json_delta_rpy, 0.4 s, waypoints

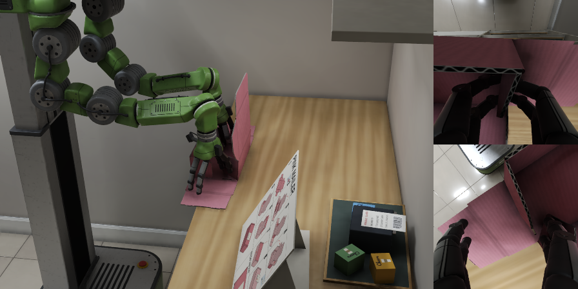R 513 -163 893, 3 4 -100, 53 85 5, 126, tips 18 -74 147, 18 74 147, -18 72 147, -18 -74 147. L 525 107 877, 29 -1 -96, 3 100 0, 0, tips 18 0 140, 18 -13 140, -18 -5 141, -18 10 143. Base. Camera 863 -1796 1931, -17 86 -48, 98 18 -3

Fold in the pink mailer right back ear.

{"right": {"position": {"x": 11.2, "y": 39.6, "z": -0.8}, "rotation": {"roll": 0.0, "pitch": 0.2, "yaw": 0.2}, "thumb": {"thumb_x": 0.0, "thumb_y": 0.1, "thumb_z": 0.0}, "index": {"index_x": 0.0, "index_y": 0.7, "index_z": -0.3}, "middle": {"middle_x": 0.0, "middle_y": 3.3, "middle_z": -0.7}, "ring": {"ring_x": 0.0, "ring_y": 0.6, "ring_z": 0.6}}, "left": {"position": {"x": -1.3, "y": -0.6, "z": -13.5}, "rotation": {"roll": 0.4, "pitch": -0.1, "yaw": 0.2}, "thumb": {"thumb_x": 0.2, "thumb_y": -5.8, "thumb_z": -1.8}, "index": {"index_x": 0.0, "index_y": 4.6, "index_z": 0.5}, "middle": {"middle_x": 0.0, "middle_y": 10.5, "middle_z": -5.7}, "ring": {"ring_x": 0.0, "ring_y": -12.5, "ring_z": -5.9}}, "base": {"forward": -0.2, "left": 0.0, "turn_left": 0.0}}
